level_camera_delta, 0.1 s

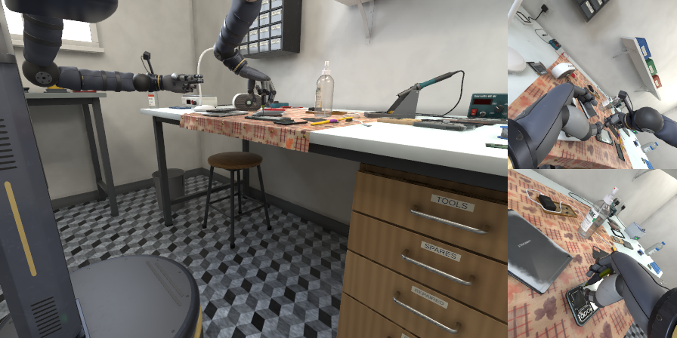R 32 40 974, 16 99 2, 99 -16 -5, 24, tips 15 28 124, 24 66 125, 7 66 125, -10 40 66, -21 39 60. L -229 -49 1072, 85 0 -53, -53 0 -85, 35, tips 15 -22 124, 24 -72 125, 6 -72 125, -10 -40 66, -22 -39 59. Base. Camera 856, 0 29 96, 100 0 0

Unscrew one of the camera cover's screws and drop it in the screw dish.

R500508499499505501501t500500500i500500500m500500500r500500500l500500500 L501500500500500500499t500500500i500500500m500500500r500500500l500500499 B500500500
